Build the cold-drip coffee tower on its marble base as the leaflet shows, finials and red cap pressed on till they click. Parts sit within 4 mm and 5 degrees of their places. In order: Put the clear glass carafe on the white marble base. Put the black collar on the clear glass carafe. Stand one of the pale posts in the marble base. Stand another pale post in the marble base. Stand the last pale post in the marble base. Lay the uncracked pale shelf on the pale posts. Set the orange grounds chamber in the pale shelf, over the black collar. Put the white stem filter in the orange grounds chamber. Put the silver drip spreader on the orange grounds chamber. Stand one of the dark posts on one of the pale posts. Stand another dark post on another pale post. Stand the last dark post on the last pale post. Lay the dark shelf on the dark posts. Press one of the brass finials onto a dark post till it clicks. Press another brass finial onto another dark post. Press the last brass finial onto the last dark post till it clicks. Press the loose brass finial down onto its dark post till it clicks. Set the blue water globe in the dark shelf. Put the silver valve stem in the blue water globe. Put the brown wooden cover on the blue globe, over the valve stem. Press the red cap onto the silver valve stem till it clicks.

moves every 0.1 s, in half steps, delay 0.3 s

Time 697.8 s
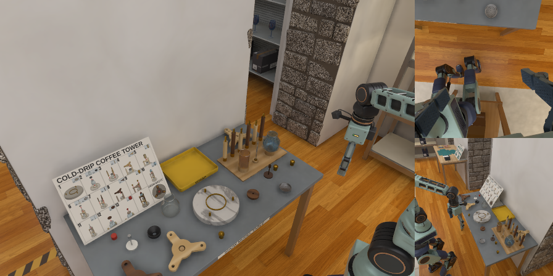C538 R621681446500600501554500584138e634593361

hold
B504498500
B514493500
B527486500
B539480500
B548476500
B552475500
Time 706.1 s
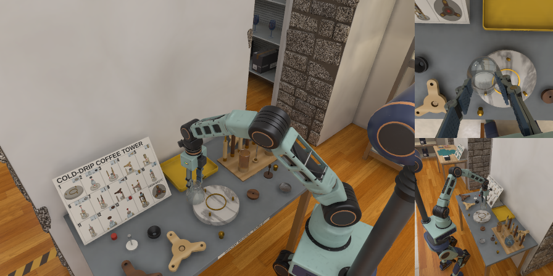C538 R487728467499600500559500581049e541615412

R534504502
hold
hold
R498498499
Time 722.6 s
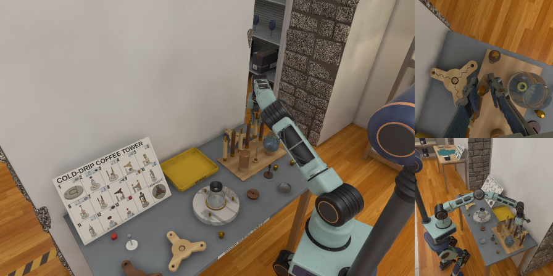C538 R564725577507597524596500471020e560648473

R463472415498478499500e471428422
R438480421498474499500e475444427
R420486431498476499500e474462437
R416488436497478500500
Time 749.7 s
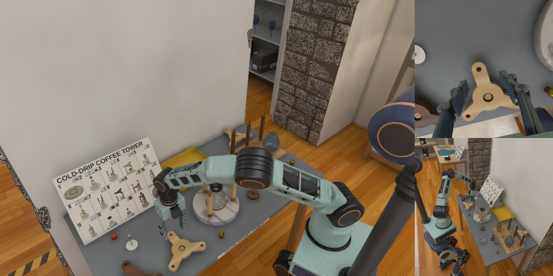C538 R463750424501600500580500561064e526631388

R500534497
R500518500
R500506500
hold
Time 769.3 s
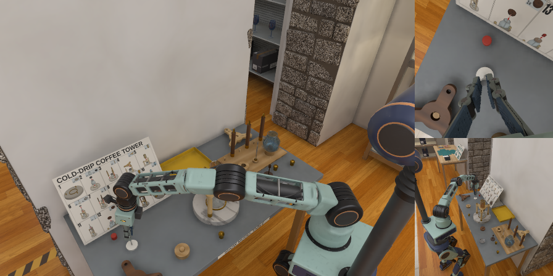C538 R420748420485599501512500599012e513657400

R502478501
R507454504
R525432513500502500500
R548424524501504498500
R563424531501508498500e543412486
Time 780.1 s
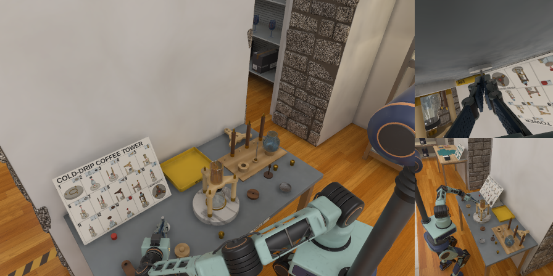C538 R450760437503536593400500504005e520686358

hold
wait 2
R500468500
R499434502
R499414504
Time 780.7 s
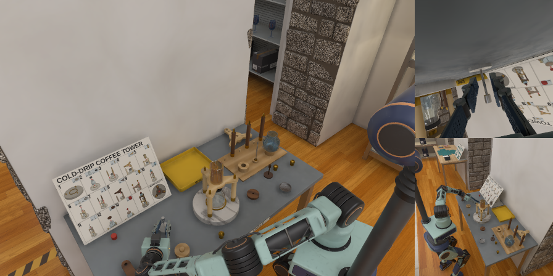C538 R450760437503536593400500504027e520686358

R501416506496504499500
R501444506489514501500
R502478504482524500503
R503500503477530502500
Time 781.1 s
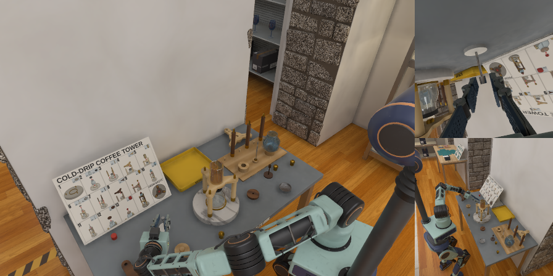C538 R450749437503537593400500503027e521677356

R502500501478530505504
R502500501476530507500
R502500501476528507500
R500498503478530508500
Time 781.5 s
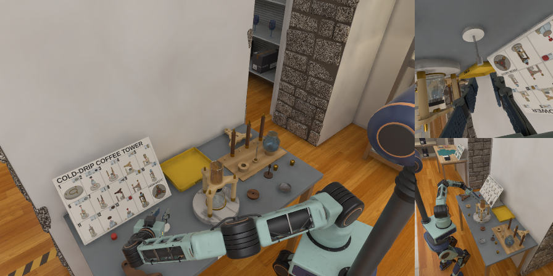C538 R451741438516548586402500518030e517669365

R502498501480530509503
R502500501478528511500
R502500501480528512500
R500500503481528513500
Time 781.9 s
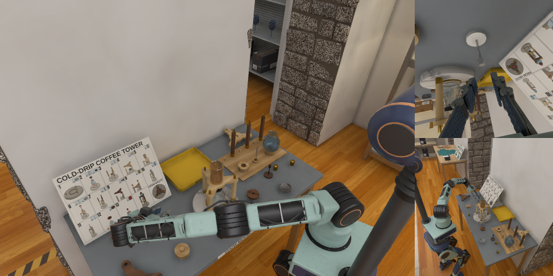C538 R451741438531563572408500539031e512671379

R502500501480528515503
R502498501482530516500
R500498500482530516500
R499498502483528517500
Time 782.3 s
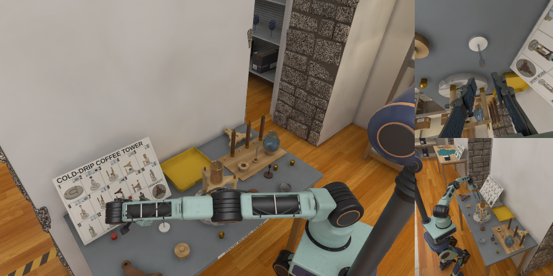C538 R451741439538575554418500558034e510672391

R499496502483528517503
R500498500485528519500
R500500503486528520500
R500496503488528521500e513446503
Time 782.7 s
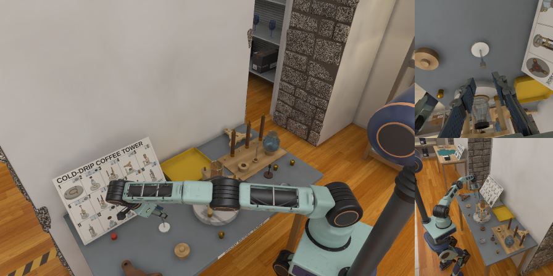C538 R451740439538586534433500574037e510668400

R500496503488528521503
R499496502491528521500
R499496502491528521500
R499496502492528522500
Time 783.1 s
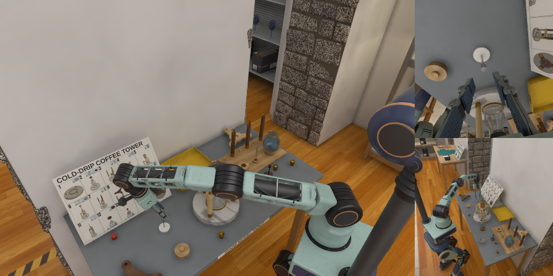C538 R451740439530594517451500587040e513658403

R499498504494528523503
R499496502495528522500
R499496502496526520500
R499498502497520516500
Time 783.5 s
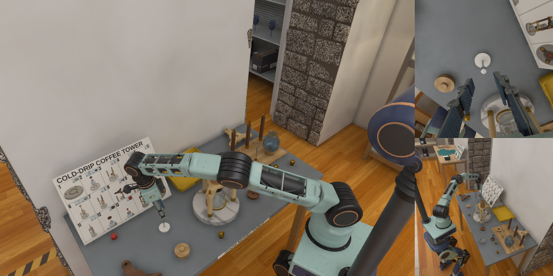C538 R451739440517598505470500595043e517647403

R500498503498512512500
R499500502501506506500
R500500500
R500500500500500500500
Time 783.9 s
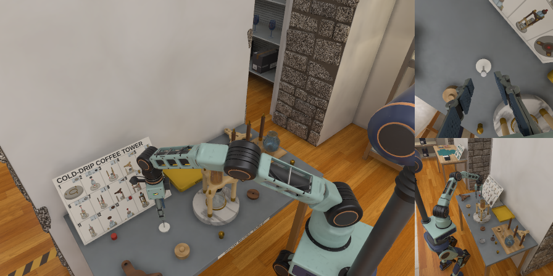C538 R451738440503600500489500599046e522637403

hold
R500502500500500500488
R498522499
R498540499
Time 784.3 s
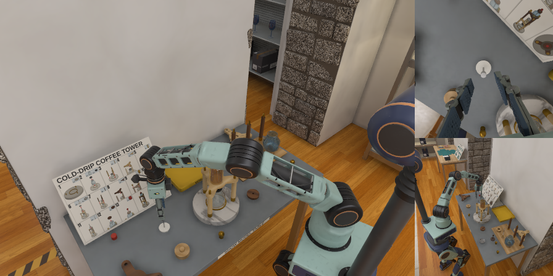C538 R450738440500600500491500600046e523636402

R499546502
R499540502
R500524500
hold
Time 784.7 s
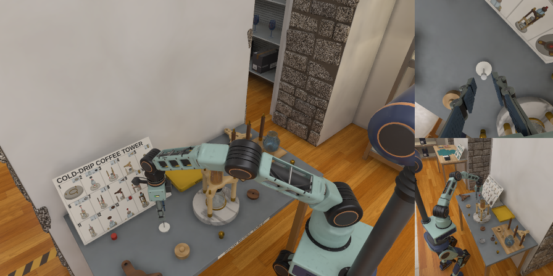C538 R450743440500600500491500600034e521638403

R501500498
R500500500500500500465
hold
hold
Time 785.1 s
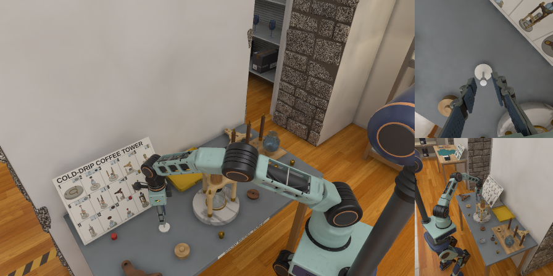C538 R450748440500600500492500600034e520640403

hold
hold
hold
hold
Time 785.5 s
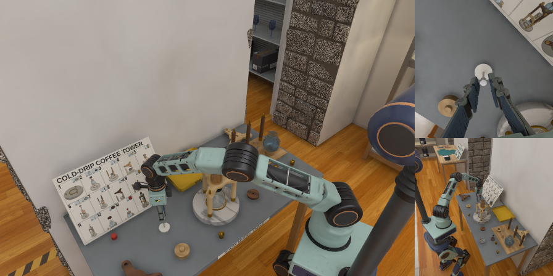C538 R450748440500600500492500600016e520640403

hold
R501480498
R504454501500502500500
R516430508500504500500e523460491
R531418515500506500500e530450491
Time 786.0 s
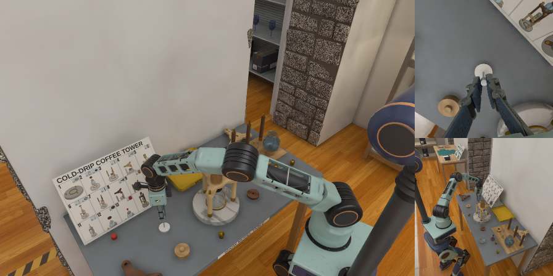C538 R450748440500600500492500600012e520640403

R542412519500512500500
R552410522498518499500
R555412525498520499500
R557416529500518497500
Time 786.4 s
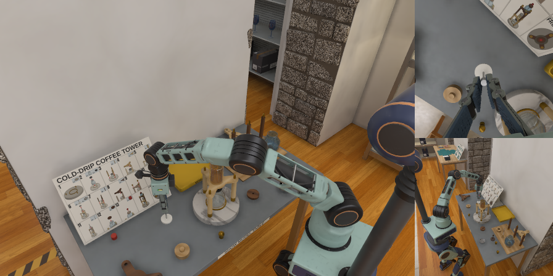C538 R455733442499600500495500600012e525632402

R557416529501518498500
R555416527501518498500
R555416527500518497500e544464497
R555414527500516497500
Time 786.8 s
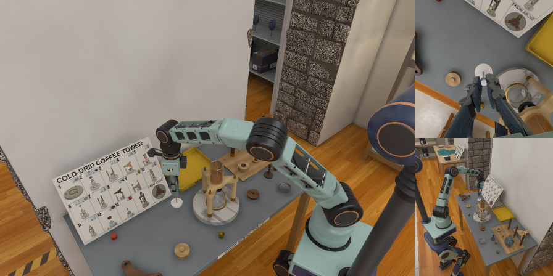C538 R467714448499600500509500600012e536619402

R552416528498516499500
R554414532500516500500
R559420536501518498500
R565434538500518497500
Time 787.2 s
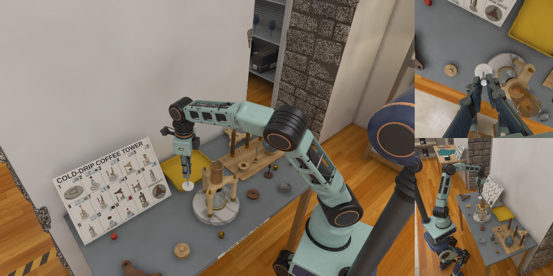C538 R479695454500600500522500598012e546610402

R572458541498518499500
R581482543500518500500
R572500536500516500500
R552510525501510498500e520492498
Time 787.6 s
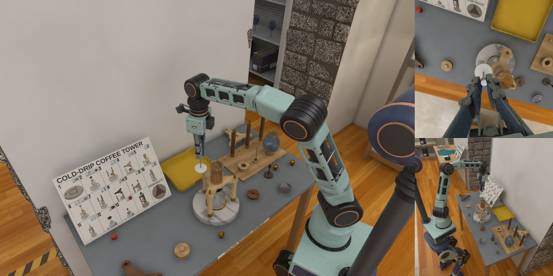C538 R492679462500600500535500594012e557603404

R524510512500506497500e504498495
R506504502
hold
hold
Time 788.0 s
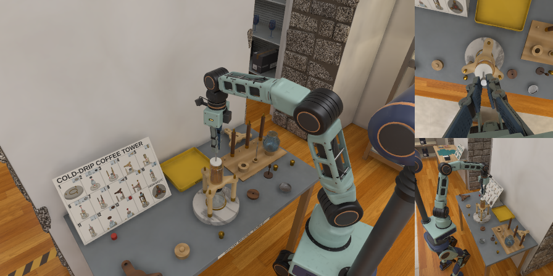C538 R506680469500600500544500590012e565600405

R500512500
R502524501
R500524503
R502518501
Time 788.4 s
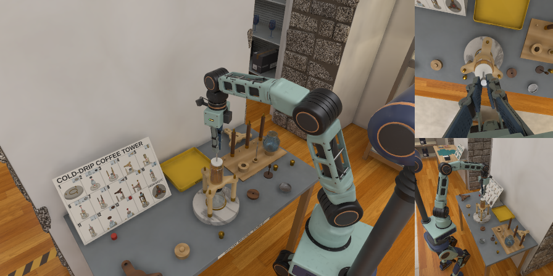C538 R506680469500600500545500589012e565600405

R500518500
R500522500
R500534500
R500548500
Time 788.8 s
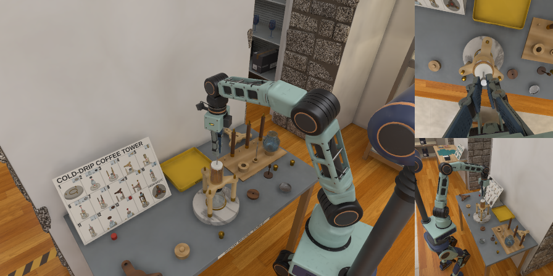C538 R506685469500600500545500589012e564600405

R500552500
R501552498
R500542500502500501500
R500534500
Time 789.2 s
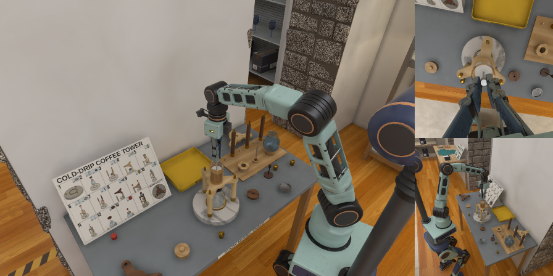C538 R506694469500600499545500589012e562601405

R500526500
R500518500
hold
R500502500
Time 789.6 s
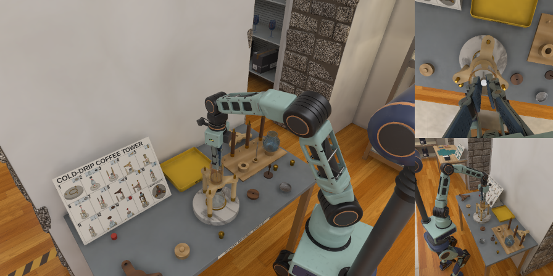C538 R506703469500600500545500589012e559602406

R500502500
hold
R500502500500500500510
R500502500500500500507
hold
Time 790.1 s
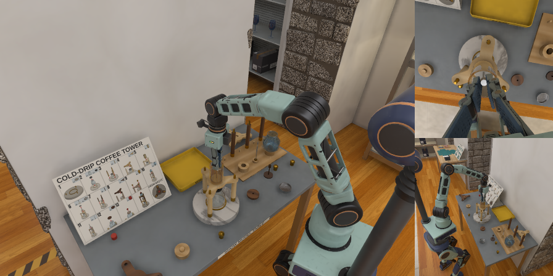C538 R506704469500600500545500589012e559603406

hold
hold
hold
R503472500
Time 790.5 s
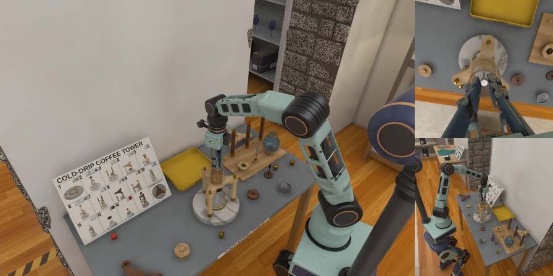C538 R506704469500600500545500589018e559603406

R512446502500500500511
R549450504500506500500e545480493
R582478508498510499516
R595504511498512499500
R597526518500512500512
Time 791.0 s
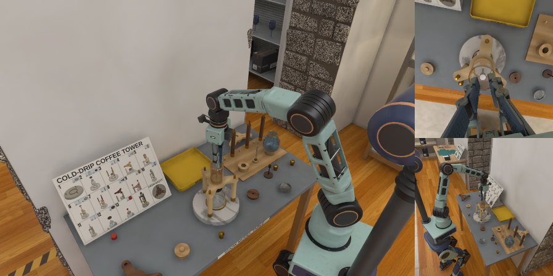C538 R509697469500600501545500589025e562601405

R592544521500512500500
R585550523498514499516
R578556525500516497500
R576560527501516498515
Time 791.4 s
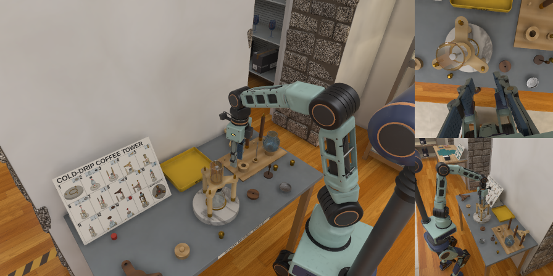C538 R529700472499600500553500585046e575596405

R575564526501514498500
R574566527500514500514
R572564529500514500500
R571564527501514498515
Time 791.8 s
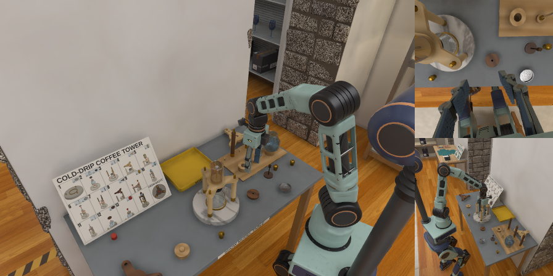C538 R546712478500600500562500578068e576596409

R572564526501514498500e465522546
R572564526501514498508e470524553
R576566527503514500500e479528563
R576566524502512501500
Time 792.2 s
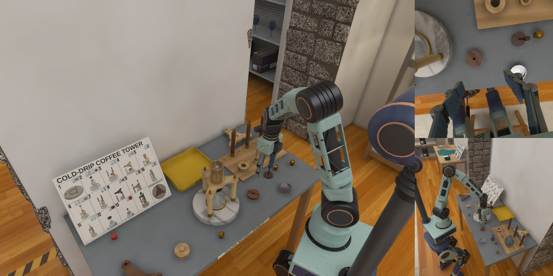C538 R562727484500600499570501571088e569599416

R572562523500512500500
R570558522501512498500
R558546517501508498500
R544534510502506501500
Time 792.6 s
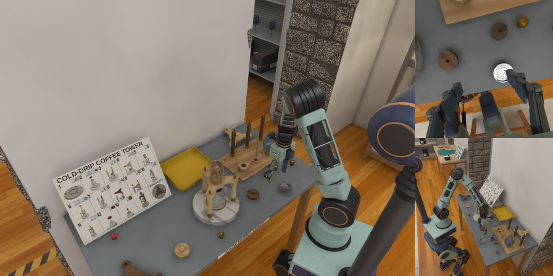C538 R578741489500600499577501564092e565605430

R523518506502504501500
R509506502501502498500
hold
hold
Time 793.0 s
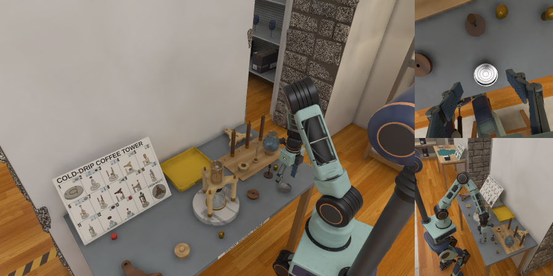C538 R590751493499600500581501559092e567611444

R500522500500500500488
R501544498
R500550500
R500542500
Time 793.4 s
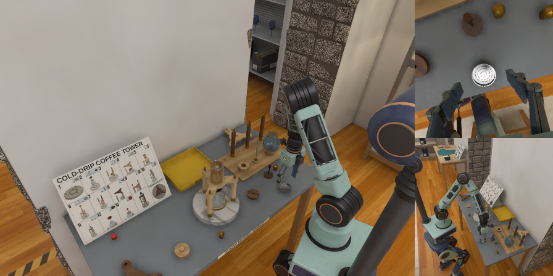C538 R590751493500600500581500559092e567612444

R500524500
hold
hold
R500500500500500500467
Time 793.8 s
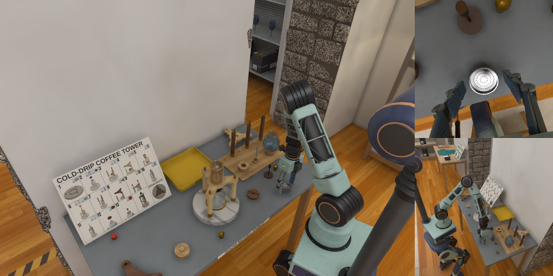C538 R590761493500600500581500559080e567617452

R500500500
hold
hold
hold
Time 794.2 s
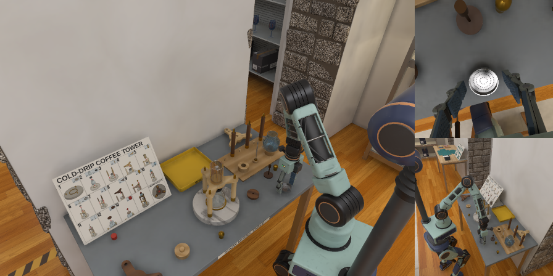C538 R590761493500600500581500559073e567617452

hold
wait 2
R498478499
R493454496
R472432490e483464436
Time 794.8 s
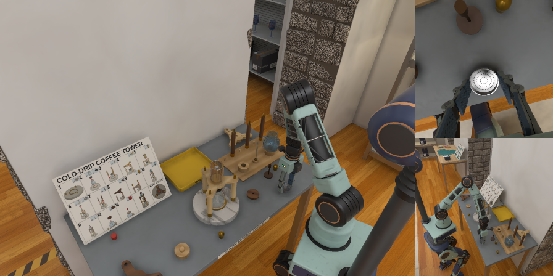C538 R590761493500600500581500559057e567617452

R453422485500498500500e478460420
R436420481500496500500e484460409
R428422477498496499500
R424424476498496499500
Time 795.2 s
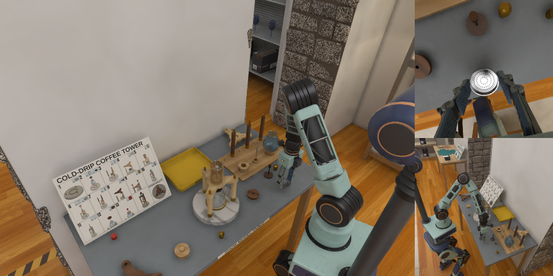C538 R586750492500600500581500559057e566612444

R422424475498496499500
R424428476499496502500
R423428478499496502500
R423428478500496500500
